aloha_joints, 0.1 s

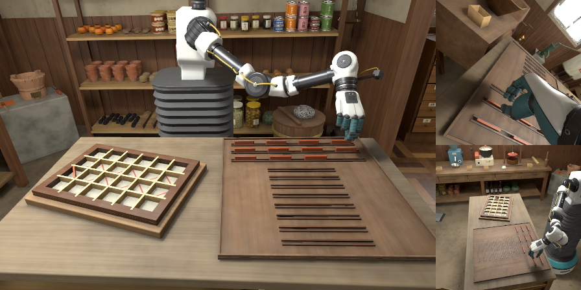R joints 54 32 56 -14 -96 64, 526 -615 73, 0 0 -100, -1 -100 0, 13, tips 15 32 125, 21 60 125, 4 60 125, -9 38 59, -21 38 55. Torso joints 305. Base. Camera 147 -1467 531, -4 87 -50, 100 3 -3
[0.949, 0.566, 0.983, -0.248, -1.671, 1.115, 0.14, 0.015, 0.032, 0.125, 0.021, 0.060, 0.125, 0.004, 0.060, 0.125, -0.009, 0.038, 0.059, -0.021, 0.038, 0.055, 0.305, 0.000, 0.000, 0.000]

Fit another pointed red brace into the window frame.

[0.942, 0.562, 0.976, -0.248, -1.660, 1.124, 0.14, 0.015, 0.032, 0.125, 0.020, 0.060, 0.125, 0.004, 0.060, 0.125, -0.010, 0.038, 0.059, -0.020, 0.038, 0.055, 0.305, 0.000, 0.000, 0.000]
